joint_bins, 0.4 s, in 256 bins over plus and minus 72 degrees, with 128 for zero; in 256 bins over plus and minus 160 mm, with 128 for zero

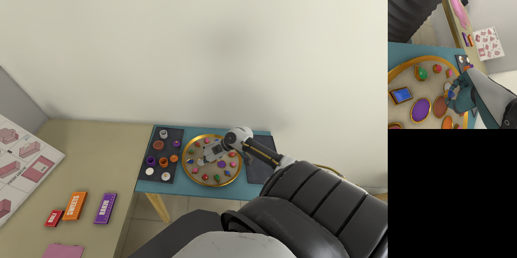R joints -16 45 103 78 -57 -90, 344 -349 826, 34 -6 -94, 17 99 0, 11, tips 15 28 124, 15 62 125, 7 45 63, -11 43 56, -22 42 51. Torso joints 449. Base. Head -36 50. Camera 52 -51 1547, 52 -37 -77, -58 -81 0

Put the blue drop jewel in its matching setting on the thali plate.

161 107 104 117 74 86 0 128 128 128 128 128 128 128 128 128 128 128 128 128 128 128 128 128 128 128 128 128
